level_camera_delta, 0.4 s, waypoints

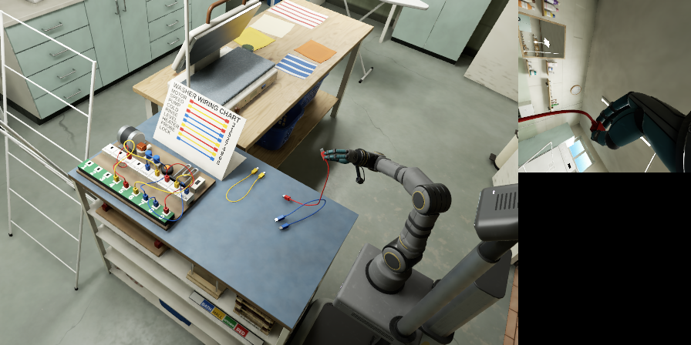R 345 885 917, -98 20 7, -21 -87 -45, 12, tips 12 25 104, 18 49 105, 4 50 105. Base. Camera 2156, 9 73 68, 99 -12 0

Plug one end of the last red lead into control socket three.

R505389489480516561488t502518493i499488495m500494497 B500500500
